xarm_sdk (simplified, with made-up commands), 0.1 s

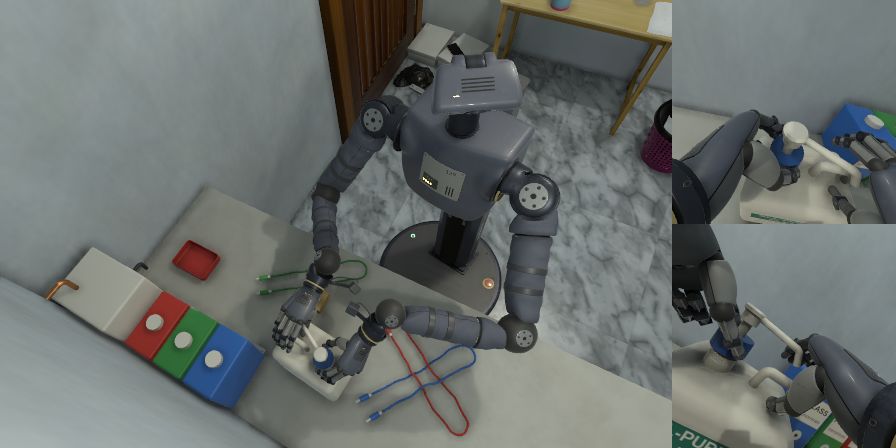R 664 -74 969, 68 11 -73, 72 13 68, 66, tips 15 8 124, 21 89 126, 4 89 126, -12 89 122, -28 90 109. L 657 20 975, 39 -67 -64, -87 -50 -1, 46, tips 16 -15 124, 24 -76 125, 6 -77 125, -10 -43 56, -22 -42 51. Base. Camera 750 312 2147, -31 -39 -87, -63 76 -11
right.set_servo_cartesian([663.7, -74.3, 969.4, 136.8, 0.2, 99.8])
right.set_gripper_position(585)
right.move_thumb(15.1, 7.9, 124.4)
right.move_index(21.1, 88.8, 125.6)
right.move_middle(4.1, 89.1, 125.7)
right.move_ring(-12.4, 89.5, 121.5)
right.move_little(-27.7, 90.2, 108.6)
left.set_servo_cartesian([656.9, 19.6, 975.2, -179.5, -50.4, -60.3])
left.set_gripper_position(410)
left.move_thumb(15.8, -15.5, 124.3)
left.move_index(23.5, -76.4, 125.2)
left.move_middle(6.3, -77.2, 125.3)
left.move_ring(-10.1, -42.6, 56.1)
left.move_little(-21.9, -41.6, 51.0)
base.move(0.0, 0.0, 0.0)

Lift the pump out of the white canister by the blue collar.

right.set_servo_cartesian([663.8, -74.6, 968.2, 136.8, 0.2, 99.7])
right.set_gripper_position(646)
right.move_thumb(15.1, 0.9, 124.5)
right.move_index(21.1, 88.7, 125.5)
right.move_middle(4.1, 89.4, 125.7)
right.move_ring(-12.8, 89.6, 121.7)
right.move_little(-26.7, 89.7, 109.3)
left.set_servo_cartesian([657.1, 19.5, 975.1, -179.5, -50.4, -60.3])
left.set_gripper_position(277)
left.move_thumb(16.8, -41.4, 118.4)
left.move_index(22.9, -65.1, 122.9)
left.move_middle(5.8, -63.8, 121.6)
left.move_ring(-10.6, -42.2, 55.8)
left.move_little(-21.5, -41.6, 50.9)
